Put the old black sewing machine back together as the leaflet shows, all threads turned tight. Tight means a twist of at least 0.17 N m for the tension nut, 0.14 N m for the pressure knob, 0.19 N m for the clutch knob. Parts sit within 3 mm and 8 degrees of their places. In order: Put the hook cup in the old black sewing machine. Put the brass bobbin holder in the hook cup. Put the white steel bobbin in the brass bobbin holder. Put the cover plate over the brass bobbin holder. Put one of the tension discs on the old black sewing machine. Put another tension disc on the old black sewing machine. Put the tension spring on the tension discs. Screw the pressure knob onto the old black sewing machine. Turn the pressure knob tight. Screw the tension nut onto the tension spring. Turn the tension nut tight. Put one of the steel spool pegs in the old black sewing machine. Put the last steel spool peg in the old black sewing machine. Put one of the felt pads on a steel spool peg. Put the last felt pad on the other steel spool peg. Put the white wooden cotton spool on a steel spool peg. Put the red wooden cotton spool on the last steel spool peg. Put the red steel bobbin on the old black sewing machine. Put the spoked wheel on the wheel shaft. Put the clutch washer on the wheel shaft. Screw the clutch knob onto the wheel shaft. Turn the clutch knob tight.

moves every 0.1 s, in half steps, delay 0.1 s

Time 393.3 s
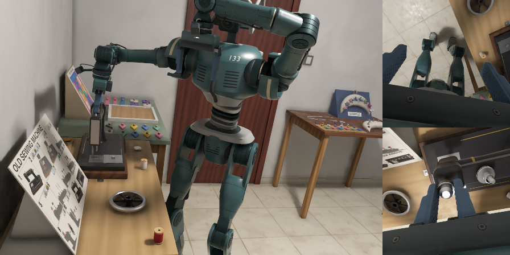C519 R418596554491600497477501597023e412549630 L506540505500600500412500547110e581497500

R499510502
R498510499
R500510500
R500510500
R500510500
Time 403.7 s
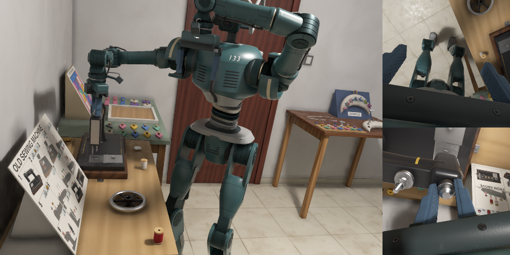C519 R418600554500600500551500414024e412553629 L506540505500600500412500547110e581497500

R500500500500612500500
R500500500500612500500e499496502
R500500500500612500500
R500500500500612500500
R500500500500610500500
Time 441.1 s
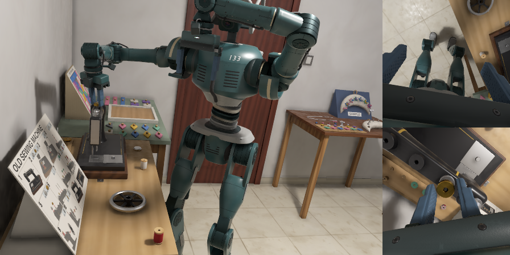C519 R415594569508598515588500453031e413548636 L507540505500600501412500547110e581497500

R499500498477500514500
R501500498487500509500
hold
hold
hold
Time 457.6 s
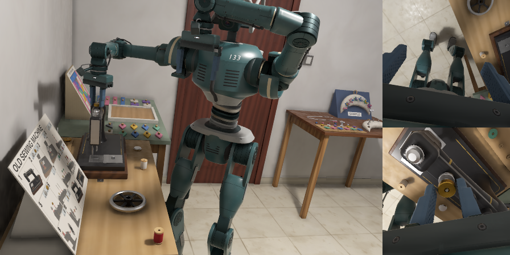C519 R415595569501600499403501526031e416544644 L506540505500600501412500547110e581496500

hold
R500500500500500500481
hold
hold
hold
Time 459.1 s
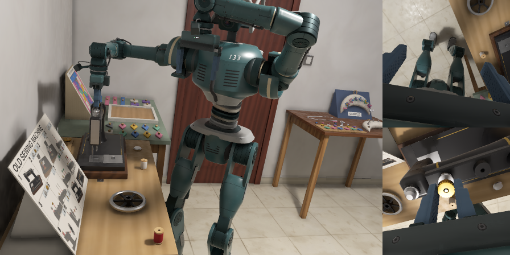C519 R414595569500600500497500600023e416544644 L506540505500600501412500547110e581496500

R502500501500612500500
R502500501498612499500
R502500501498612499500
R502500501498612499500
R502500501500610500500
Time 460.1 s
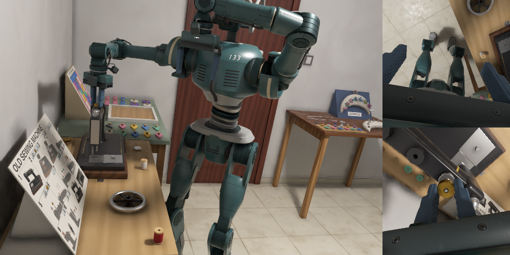C519 R414595569500600500588500453023e416544644 L506540505500600501412500547110e581496500

R502500501500612500500e498494499
R502500501500610500500
R502500501500610500500
R502500501500612500500
R502500501500612500500
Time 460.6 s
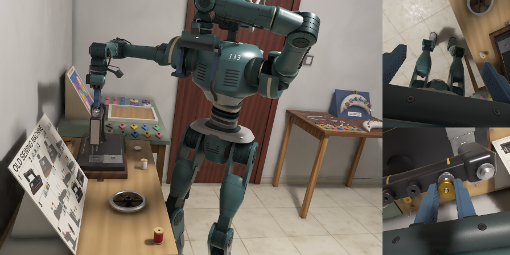C519 R414595569500600500505500400023e416544644 L506540505500600501412500547110e581496500

R502500501498612499500
R502500501498612499500
R502500501500610500500
R502500501500602500500
R502500501500566500500
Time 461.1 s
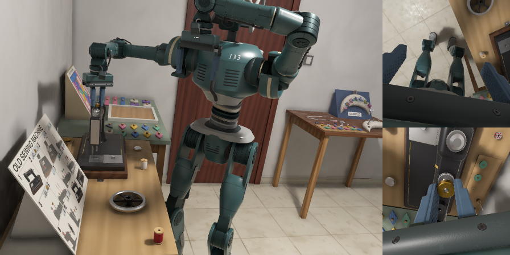C519 R414595569500600500416500446023e416544644 L506540505500600501412500547110e581496500

hold
R502500501500504500500
hold
hold
R502500501500498500510
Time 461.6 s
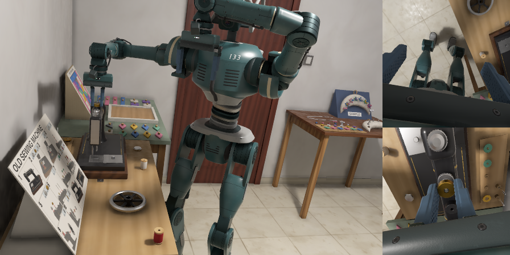C519 R414595569500600500404500473023e416544644 L506540505500600501412500547110e581496500

R502500501500498500508
hold
R500500500500500500500
R500500500500492500500
R500500500500454500500
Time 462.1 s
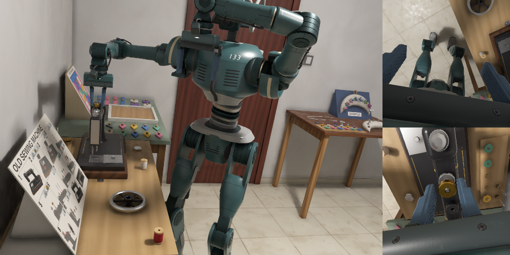C519 R415595569500600500404500472031e416544644 L506540505500600501412500547110e581496500

R500500500500412500500
R498500499500392500500
R498500499500388500500
R500500500500388500500
R500500500500390500500
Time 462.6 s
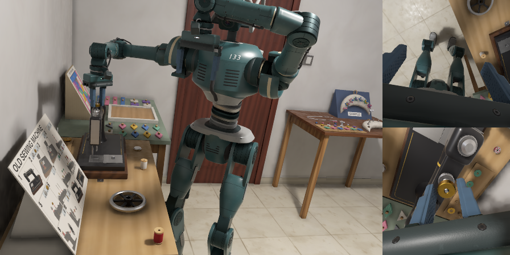C519 R415595569500600500449500414031e416544644 L506540505500600501412500547110e581496500

R500500500500388500500
R500500500500388500500
R500500500500388500500
R500500500500390500500
R500500500500388500500
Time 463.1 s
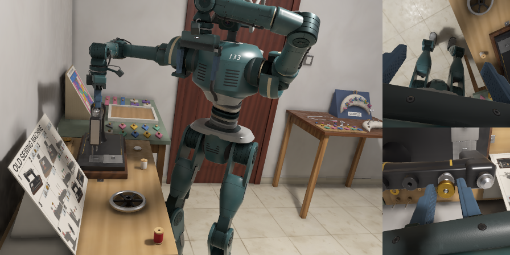C519 R415595569501600500548500412031e416544644 L506540505500600501412500547110e581496500

R500500500499388502500
R500500500499388502500
R500500500500388500500
R500500500502388501500
R500500500500388500500
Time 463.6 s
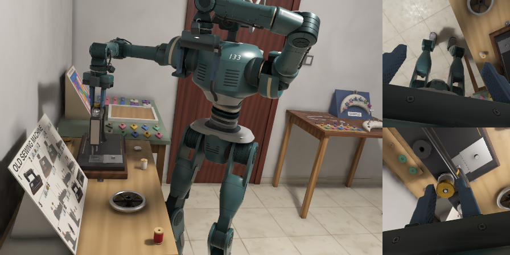C519 R415595569500600499600500498031e416544644 L506540505500600501412500547110e581496500

R500500500500388500500
R500500500500390500500
R500500500500390500500
R500500500500390500500
R500500500500388500500
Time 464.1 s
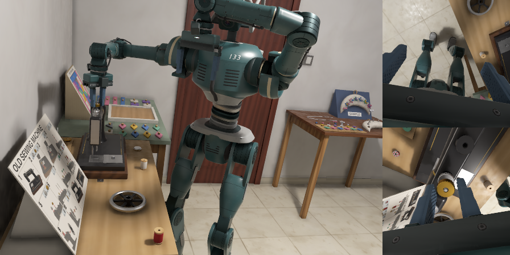C519 R415595569500600499553500585031e416544644 L506540505500600501412500547110e581496500

R500500500502388501500
R500500500502388501500
R500500500500388500500
R500500500500390500500
R500500500500388500500
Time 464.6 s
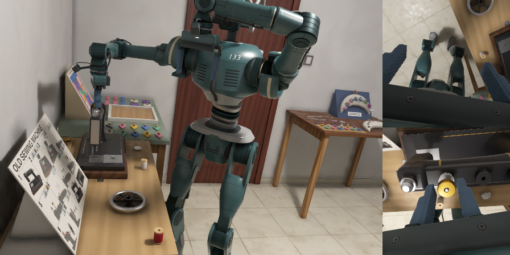C519 R415595569501600500453500588031e416544644 L506540505500600501412500547110e581496500

R500500500500390500500
R500500500500396500500
R500500500500434500500
R500500500500476500500
hold
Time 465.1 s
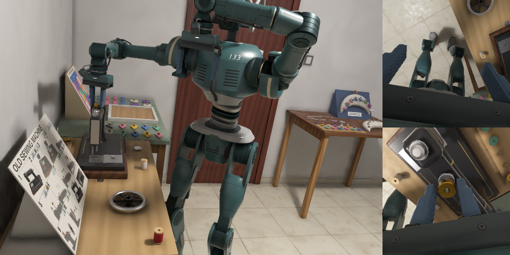C519 R415595569501600500402501518031e416544644 L506540505500600501412500547110e581496500

R500500500500500500481
hold
hold
hold
R502500501500508500500
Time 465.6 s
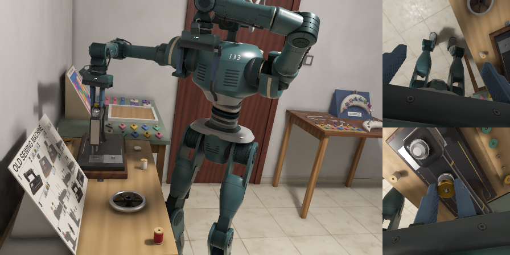C519 R414595569501600500401501516024e416544644 L506540505500600501412500547110e581496500

R502500501500546500500
R502500501500586500500
R502500501500606500500
R502500501500608500500
R502500501500608500500
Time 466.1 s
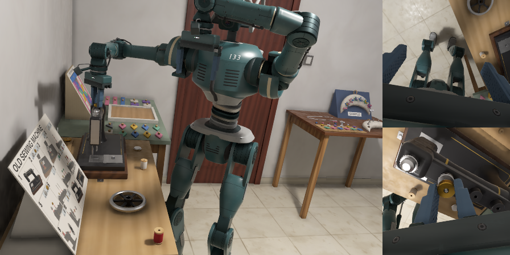C519 R414595569500600500423501564024e416544644 L506540505500600501412500547110e581496500

R502500501500610500500
R502500501500610500500
R502500501498610499500
R502500501498610499500
R502500501500608500500
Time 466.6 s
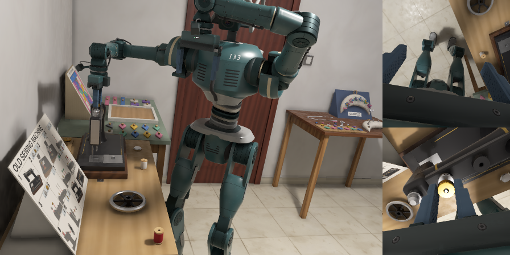C519 R414595569500600500514500599024e416544644 L506540505500600501412500547110e581496500

R502500499500610500500
R502500499498612499500
R502500501498610499500
R502500501498610499500
R502500501500612500500e498494501
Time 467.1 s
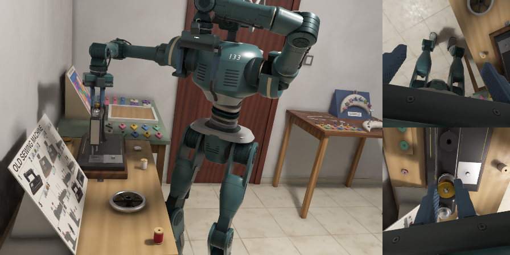C519 R414595569500600500591500541024e416544644 L506540505500600501412500547110e581496500

R502500499500610500500
R502500499500610500500
R502500501500610500500
R502500501498610499500
R502500501498610499500
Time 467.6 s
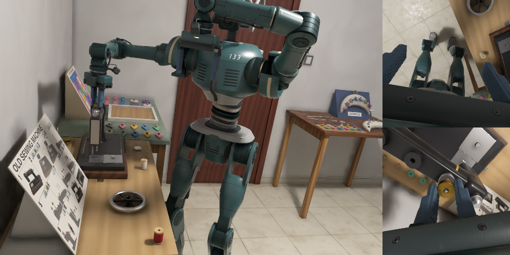C519 R414595569500600500582500443024e416544644 L506540505500600500412500547110e581496500

R502500501500610500500
R502500501501602498500
R502500501501564498500
R502500501500524500500
R502500501500504500500
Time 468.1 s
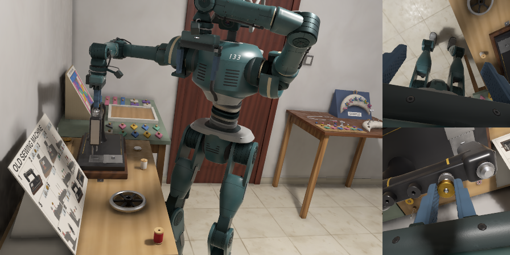C519 R414595569500600500509500400024e416543644 L506540505500600501412500547110e581496500

hold
R502500501501502498500
R502500501501516498500
R502500501500530500500
R502500501500538500500
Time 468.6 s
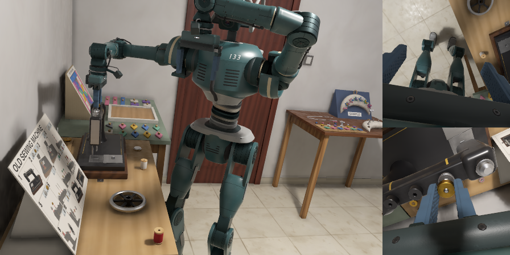C519 R414595569500600500501500400024e416544644 L506540505500600501412500547110e581496500

R502500501501540498500
R502500501501540498500
R502500501500540500500
R502500501500540500500
R502500501500540500500
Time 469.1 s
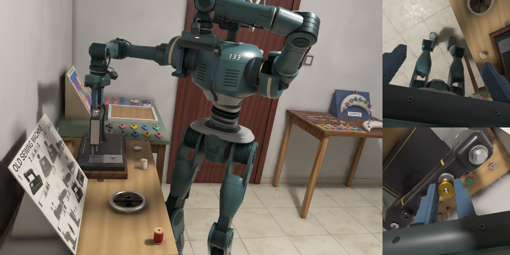C519 R414595569500600500465500406023e416544644 L506540505500600501412500547110e581496500

R502500501500540500500
R502500501500540500500
R502500501500540500500
R502498501501540498500
R502498501501540498500
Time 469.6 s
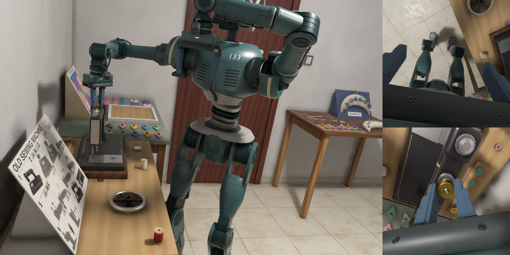C519 R414596569500600500433500426023e416544644 L506540505500600501412500547110e581496500

R502498501500540500500
R502500501500540500500
R501498502500542500500
R501498502500542500500
R501498502500538500500
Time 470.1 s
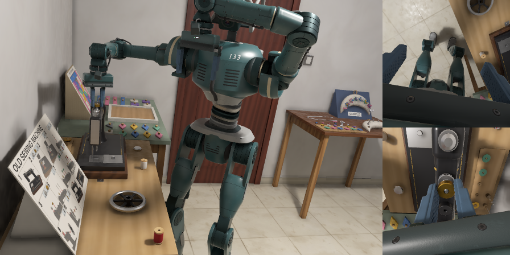C519 R414596568500600500410500456023e416544644 L506540505500600501412500547110e581496500

R501498502500524500500
hold
hold
R502500501500500500510
R502500501500492500507
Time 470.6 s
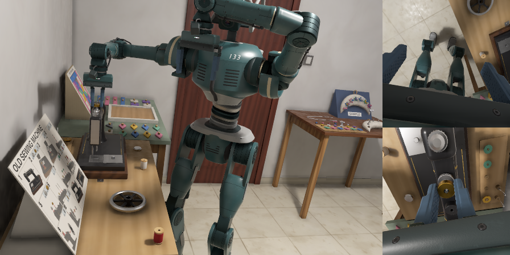C519 R414596569500600500404500472023e416544644 L506540505500600501412500547110e581496500

R500502500500452500500
R498502499500412500500
R498500499500392500500
R500500500500390500500
R500500500499390502500
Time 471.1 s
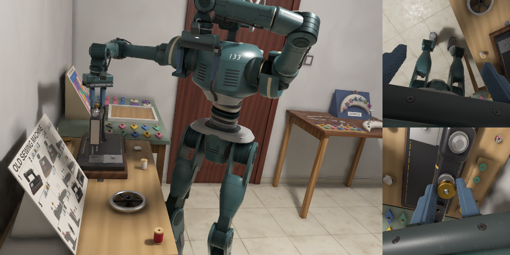C519 R414596569501600499432500427030e416544644 L506540505500600501412500547110e581496500

R500500500499390502500
R500500500501390502500
R500500500502388501500
R500500500500390500500
R500498500500390500500
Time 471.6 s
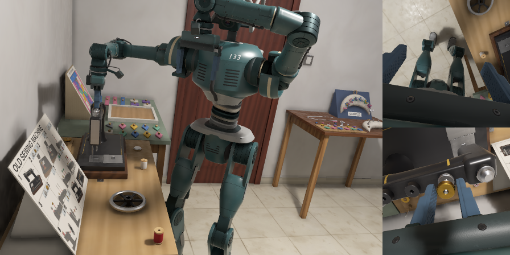C519 R415596569500600500529500404030e416544644 L506540505500600501412500547110e581496500

R500498500499388502500
R500500500499388502500
R500500500500390500500
R500500500500390500500
R498500499500390500500
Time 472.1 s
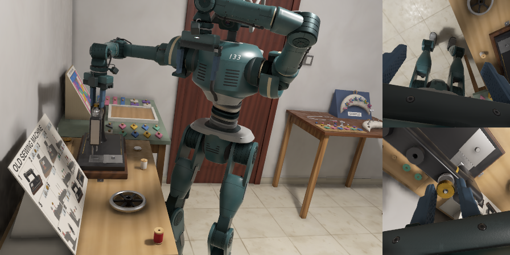C519 R415596569500600499597500476030e416543645 L506540505500600501412500547110e581496500

R500500500501390502500
R500500500501390502500
R500500500500388500500
R500500500500390500500
R500498500500396500500
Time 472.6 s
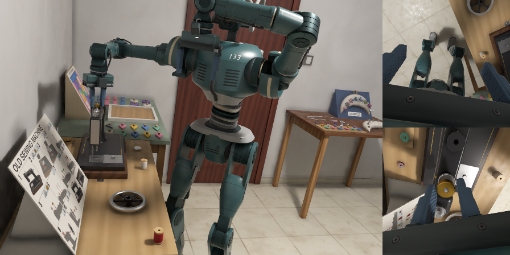C519 R414596569500600499571501571030e416543645 L506540505500600501412500547110e581496500

R500486500502434501500
R495474503500474500500
R475482507500488500500
R454498515500488500497
R437524527500484500500
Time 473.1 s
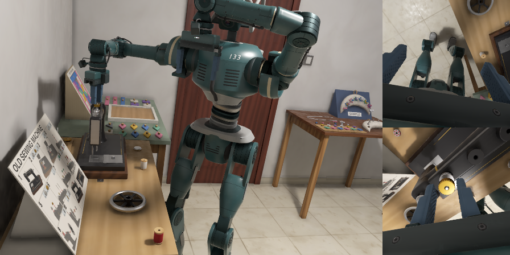C519 R412592569500600499525501597030e416542645 L507540505500600501412500547110e581496500

R429544535500482500495
R429556541500480500500e506482516
R430562544500480500496e505490512
R433562542499482502500e502496507
R433564542499482502496
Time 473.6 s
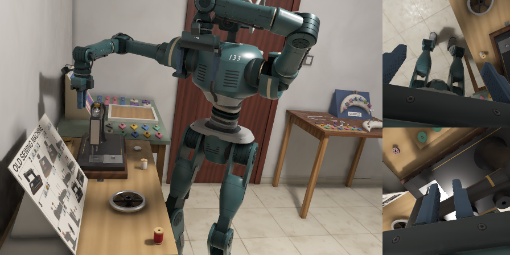C519 R394604579501600499508501600020e418537650 L506540505500600501412500547110e581496500

R435564543500482500500
R435564543502482501500
R435564541501482502500
R435566541499482502500
R438564540500484500500
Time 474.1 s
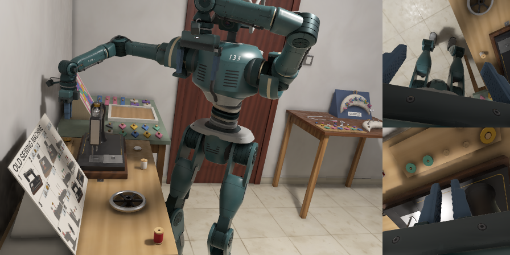C519 R376622590501600500491500600016e417541648 L506540505500600500412500547110e581496500

R445558538500484500500
R456548528499486502500
R468538522499488502500
R479526513
R487518509502498501500
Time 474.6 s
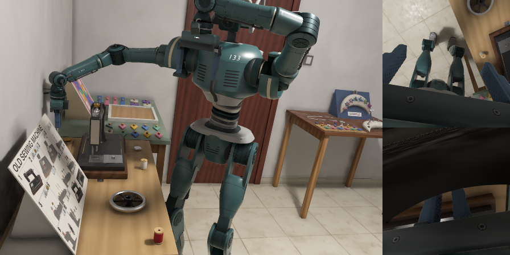C519 R363636599501600499478501597016e416551643 L506540505500600500412500547110e581496500

R493510504
R496506501
hold
hold
hold
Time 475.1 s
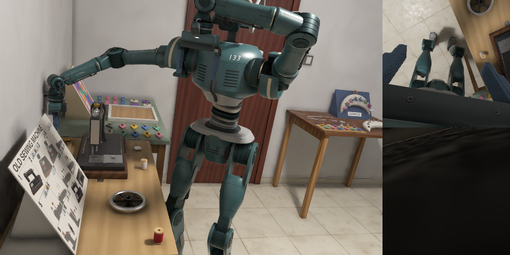C519 R361639600501600500477500597016e416553641 L506540505500600501412500547110e581496500

R496516499
R494534498
R496544499
R500544500
R502538501
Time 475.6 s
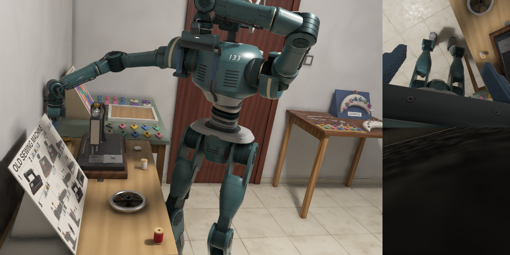C519 R360646600501600500477500597016e416558639 L506540505500600501412500547110e581496500

R500526500
R500514500
hold
hold
R500500500500500500484
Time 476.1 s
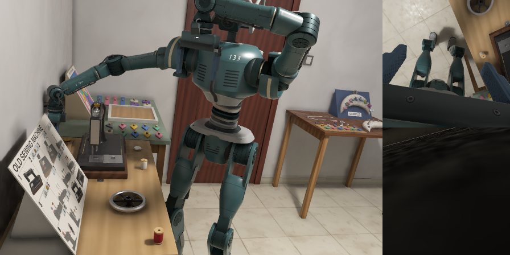C519 R360651600501600500477500597016e416561636 L506540505500600500412500547110e581496500

hold
hold
hold
hold
hold
R500482500
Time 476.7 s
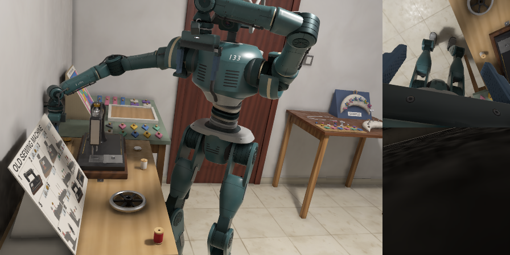C519 R360651600501600500477500597004e416561636 L506540505500600501412500547110e581496500

R502462499
R511446497
R525438493
R540430487
R554424481
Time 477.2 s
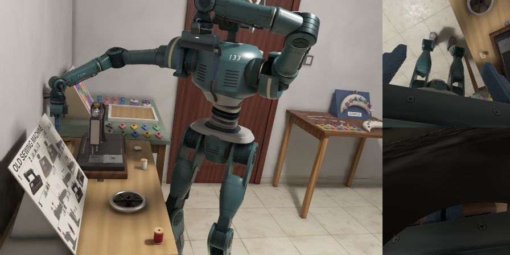C519 R364639599501600500477500597004e416553642 L506540505500600501412500547110e581496500

R561422479
R563424479
R565424480
R565424480
R565424478e516462524
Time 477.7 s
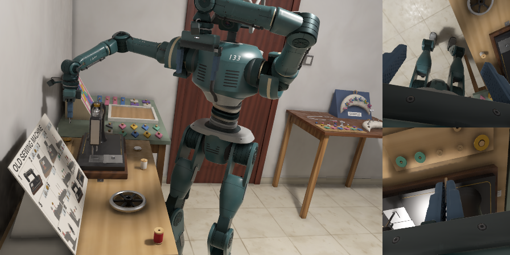C519 R380618594500600500477500597004e419535651 L506540505500600501412500547110e581496500

R565424478e516468522
R565426478
R565430478
R564432476500500500500
R563440479
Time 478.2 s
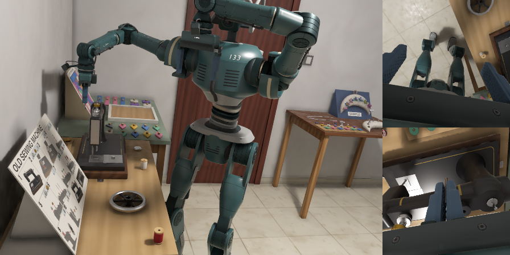C519 R398597588500600500477500597004e423526656 L506540505500600501412500547110e581496500

R555460483
R544478484
R531492488
R521500492
R514504496
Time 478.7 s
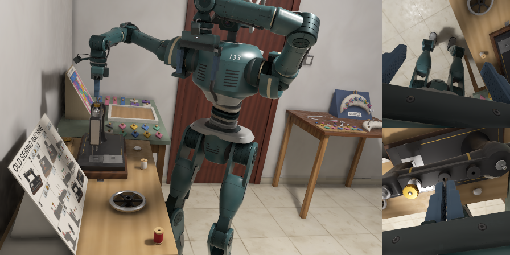C519 R410590584500600500477500597004e424524657 L506540505500600501412500547110e581496500

R507504496
hold
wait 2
R500502500
R500506500
R500508500
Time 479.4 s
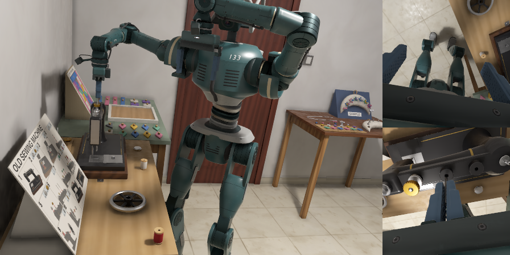C519 R411590583501600500477500597004e424525657 L506540505500600500412500547110e581496500

R498510499
R498510499
R500510500
R500508500
R502510501
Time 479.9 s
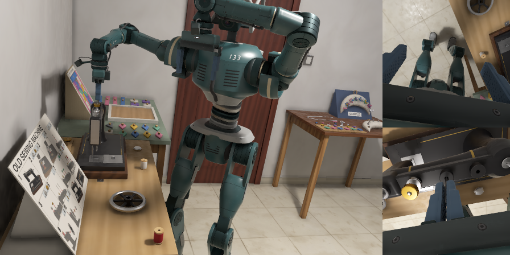C519 R411593583500600500477500597004e423525657 L506540505500600501412500547110e581496500

R502510501
R500510500
R500508500
hold
hold
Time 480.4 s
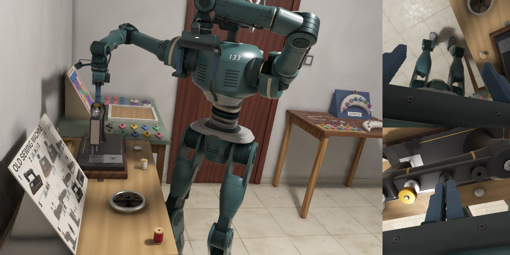C519 R411595583500600500477500597004e423525656 L506540505500600501412500547110e581496500

hold
R500500500500500500510
R500496500500500500506
R500480500
R500464500
R500454500
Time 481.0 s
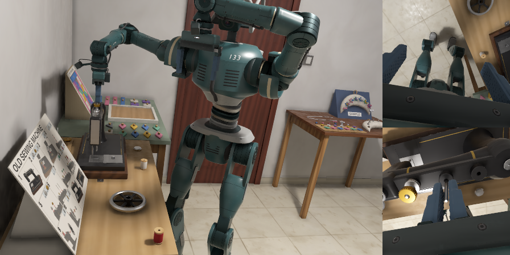C519 R411594583500600500477500597010e423525656 L506540505500600501412500547110e581496500

R495454503
R476470509
R457492516
R442522526500500500504
R431548533500500500503
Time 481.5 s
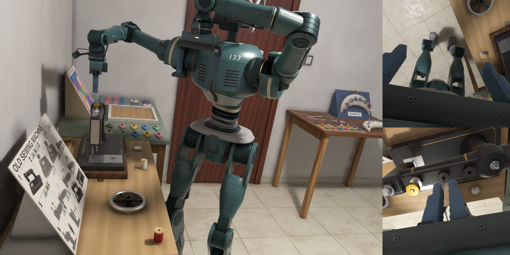C519 R406585585500600500477500597010e425523658 L507540505500600501412500547110e581496500

R428564537
R428570539
R431574540
R432574538499500502503
R432574538
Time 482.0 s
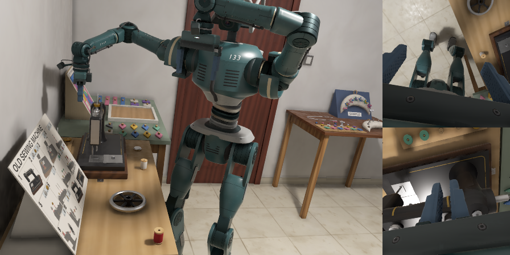C519 R388602595501600500477500597013e424524657 L506540505500600501412500547110e581496500

R434574538
R434576538
R435574537
R437574535500500500500
R441570534
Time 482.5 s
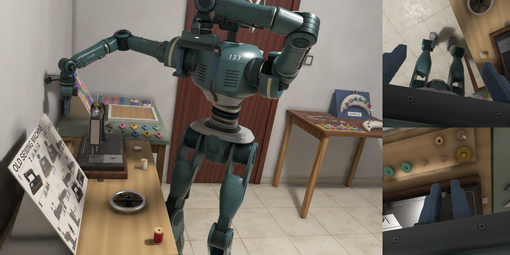C519 R370622605501600500477500597016e419534652 L506540505500600500412500547110e581496500

R451560529
R464548521
R478532512
R486520506
R491512502
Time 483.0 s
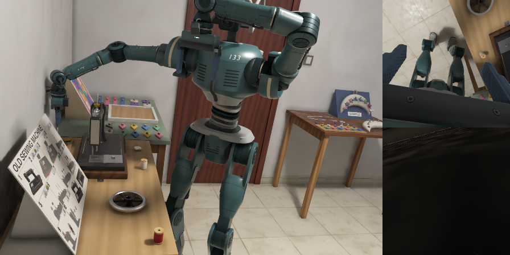C519 R358637612501600500477500597016e417547645 L506540505500600501412500547110e581496500

R496508501
hold
hold
hold
R500516500
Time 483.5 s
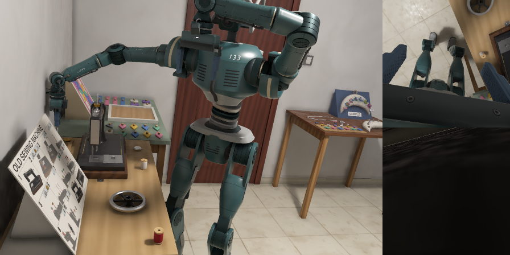C519 R357639613501600500477500597016e416549644 L506540505500600501412500547110e581496500

R500534500
R502546501
R502546501
R500538500
R500526500
